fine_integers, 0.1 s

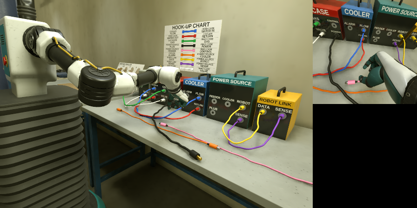R 486 -433 116, 8 44 -89, 96 -27 -5, 12, tips 15 28 125, 15 66 125, 6 44 74, -10 40 66, -21 39 59. Base. Camera -195 -969 377, 69 66 -28, 70 -72 3
48603,-43334,11576,-22259,-16693,-4781,1233,1538,2765,12457,1547,6638,12509,629,4358,7413,-954,4014,6636,-2108,3901,5939,0,0,0

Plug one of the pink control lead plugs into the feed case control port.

48134,-43508,9797,-20679,-18628,-4460,1230,1538,2772,12457,1557,6645,12560,620,4363,7457,-957,4017,6653,-2083,3899,6008,-11,5,-6
